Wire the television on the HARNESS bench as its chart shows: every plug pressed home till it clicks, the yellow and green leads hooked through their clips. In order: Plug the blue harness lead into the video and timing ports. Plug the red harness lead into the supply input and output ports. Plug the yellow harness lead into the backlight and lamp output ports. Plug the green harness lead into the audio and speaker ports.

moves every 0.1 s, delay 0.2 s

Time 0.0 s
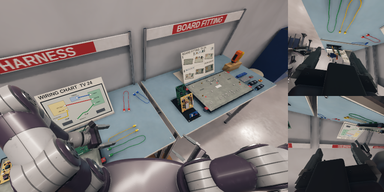C549 R545662311430513570437535431094e616594275 L454656320566564539453495588094e421551291

hold
B500499506
B500498521
R500500500 B499496539
B499495551
B499495554
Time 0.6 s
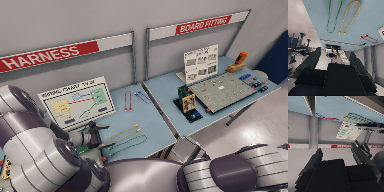C549 R545662311430513570437535431094e616594273 L454656320566564539453495588094e422551293

B499496547
L499499500 B499497530
hold
hold
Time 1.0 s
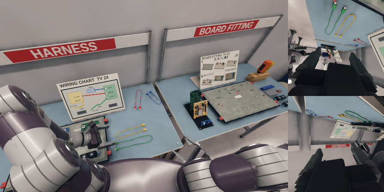C549 R545663311430512570437535431094e616594273 L454656320566564539452495588094e422551292

hold
hold
R499501504498500497500 L500499500500502501500
R498502510496500493500 L501499501499505502500
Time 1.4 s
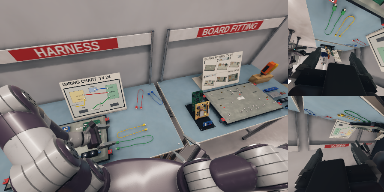C549 R545663311430513570437535431094e616594275 L454656320566564539452495588094e421551291

R496504518493499488500 L501499503499508504500
R495506526490500483500 L502499505499511506500
R495508535487500478500 L504500505499515509500
R498509541485501474500 L506502505499519511500
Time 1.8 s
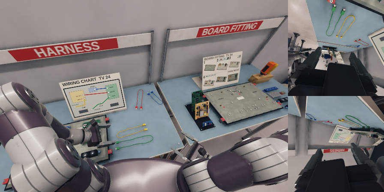C549 R545664317432527568442537428094e612588284 L455656321566567533460494592094e423550293

R502509548486503472500 L507504505501521513500
R505508553487505470492 L509505505503522514492
R507507558489507471500 L510506505505522516500
R508505560491510473491 L511506506507522518491
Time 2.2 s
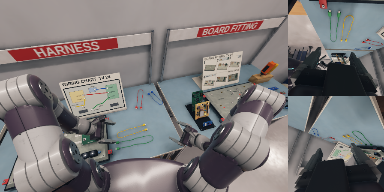C549 R545669335450563559456540420093e587568308 L458658323561578515489490599089e431547296

R506504560492513477500 L509504507510522519500
R503503558494515481491 L507502509512522519491
R498502553496515486500 L504499510513520519500
R494501548497515491490 L501496511513518518490
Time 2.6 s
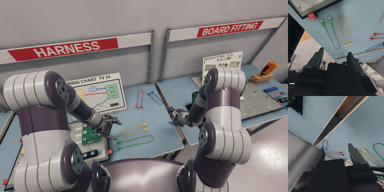C549 R548673360485583553460544420068e557556317 L462660327541591508526480595068e442544297

R490501543499515495500 L499493511513516517500
R486501540500514499492 L497491512513515516492
R481501541501514503500 L495488514513516517500
R475501544501514508500 L492485517514517518500
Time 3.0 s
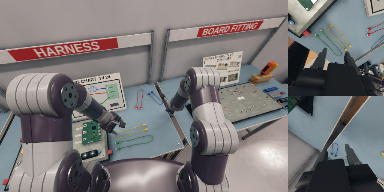C549 R546674380506586551449546428050e544560323 L462659332520596518555474579050e450541292

R468502547502513513500 L490482519516519519500
R462501549504511518500 L490480520516520520500
R462500547504508521500 L491480518515519518500
R464499544504504523500e499516509 L492482516513517515500e501498490
